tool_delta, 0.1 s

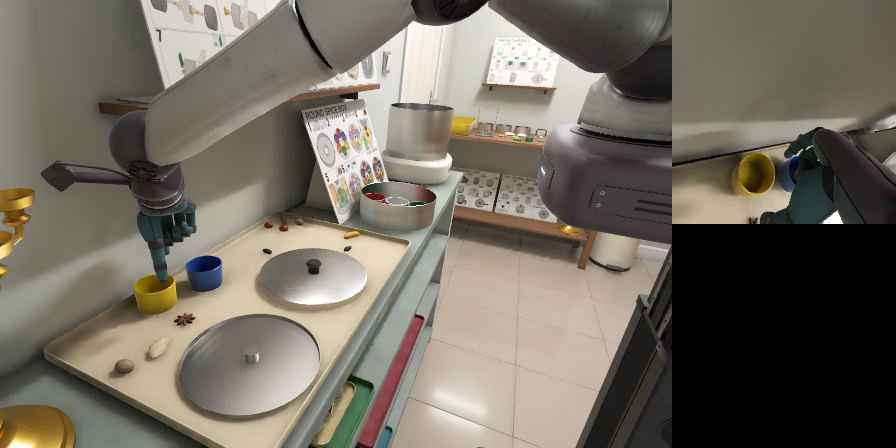R -263 307 534, 0 100 0, -34 0 94, 49, tips 15 3 124, 15 91 126, 6 44 74, -10 41 66, -21 39 59. Base. Camera 400, 2 40 92, 100 -4 0

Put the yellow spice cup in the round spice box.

R509511530500500500500t500500500i500500500m500500500r500500500l500500500 B500500500
